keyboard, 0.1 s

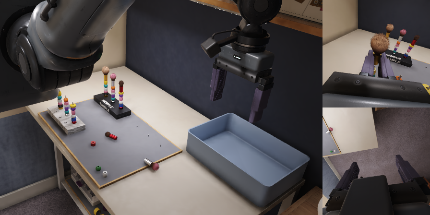R 176 306 573, 0 100 0, 63 0 -78, 94. L -406 628 1261, 59 16 79, 80 1 -60, 16. Base. Camera 792, 4 49 87, 100 -7 0

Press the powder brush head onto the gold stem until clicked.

L> f3 x16
